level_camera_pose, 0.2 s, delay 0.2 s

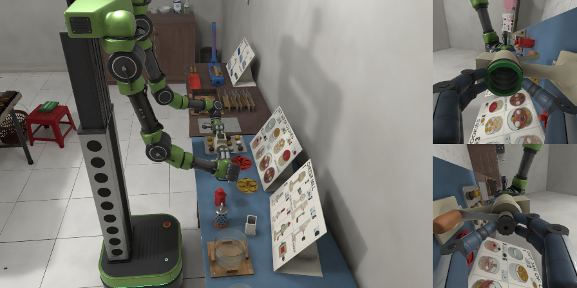R 67 1033 1365, -13 -1 99, 4 -100 -1, 26, tips 0 -21 144, 12 22 146, -12 22 146. L 51 1032 1505, 13 -1 -99, -1 100 -1, 49, tips 0 33 145, 12 -34 146, -12 -33 146. Base. Camera 1961, 2 58 81, 100 -3 0
R517758591487499599504400499026t500500500i500500500m500500500 L513758626513499401499600499049t500500500i500500500m500500500 B500500500

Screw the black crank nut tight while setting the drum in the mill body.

R517758591488500599424436491020t500502502i500496501m500495500 L513758626513500401432572491035t500466489i500530490m500527492
